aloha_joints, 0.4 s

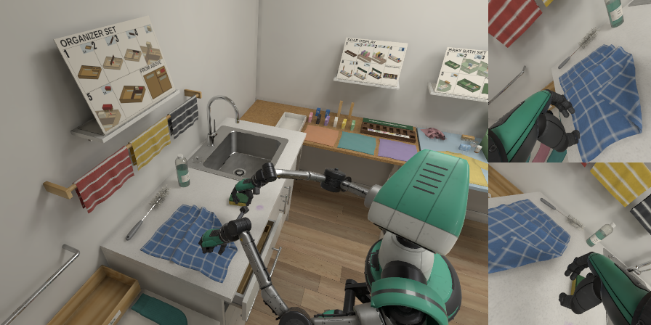R joints 88 29 -62 77 -130 81 -140, 673 -132 257, 3 0 -100, 100 2 3, 33, tips 15 23 124, 23 71 125, 6 71 125, -10 40 66, -22 39 59. L joints 80 25 -49 77 39 -87 36, 674 144 250, 2 1 -100, -100 -3 -2, 33, tips 15 -23 124, 24 -71 125, 6 -71 125, -10 -40 66, -22 -39 59. Torso joints 227. Base. Camera 317 732 1164, 30 -75 -59, -92 -38 1
[1.393, 0.436, -0.847, 1.349, 0.681, -1.515, 0.632, 0.34, 0.015, -0.023, 0.124, 0.024, -0.071, 0.125, 0.006, -0.071, 0.125, -0.010, -0.040, 0.066, -0.022, -0.039, 0.059, 1.538, 0.509, -1.075, 1.349, -2.264, 1.408, -2.448, 0.35, 0.015, 0.023, 0.124, 0.023, 0.071, 0.125, 0.006, 0.071, 0.125, -0.010, 0.040, 0.066, -0.022, 0.039, 0.059, 0.227, 0.000, 0.000, 0.000]

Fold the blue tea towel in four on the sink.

[1.393, 0.434, -0.847, 1.347, 0.681, -1.515, 0.632, 0.34, 0.015, -0.023, 0.124, 0.024, -0.071, 0.125, 0.006, -0.071, 0.125, -0.010, -0.040, 0.066, -0.021, -0.039, 0.059, 1.538, 0.509, -1.075, 1.348, -2.263, 1.407, -2.449, 0.35, 0.015, 0.022, 0.124, 0.023, 0.071, 0.125, 0.006, 0.072, 0.125, -0.011, 0.040, 0.065, -0.021, 0.040, 0.059, 0.227, 0.068, 0.010, 0.006]
